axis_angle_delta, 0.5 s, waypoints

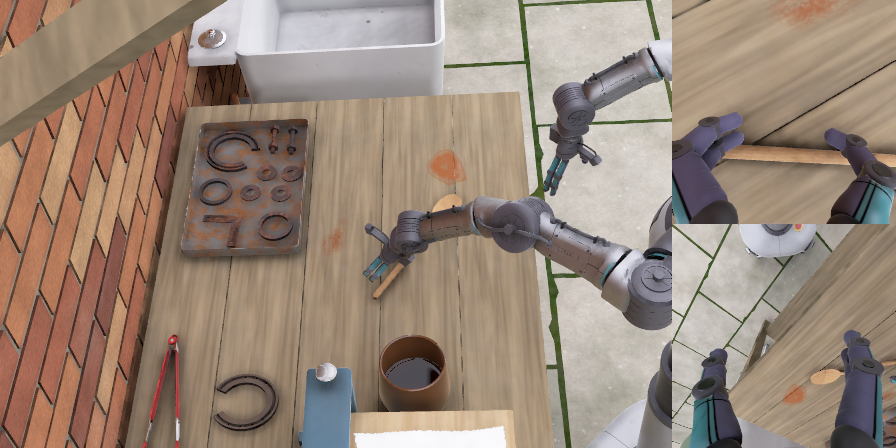R 326 8 192, 0 0 -100, 0 100 0, 83, tips 0 -50 96, 8 49 97, -8 49 97. L 526 305 34, 49 9 -87, 18 -98 0, 57, tips 0 35 89, 8 -34 89, -8 -34 89. Camera -475 1110 1680, 53 -38 -76, -67 -73 -10

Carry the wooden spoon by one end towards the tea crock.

right position: 0.0 0.0 0.0
left position: 0.3 0.0 -2.2; rotation: 0.93 -0.06 0.37 2.4; gripper: 5.7; thumb: 0.0 0.0 0.0; index: 0.0 0.0 0.0; middle: 0.0 0.0 0.0
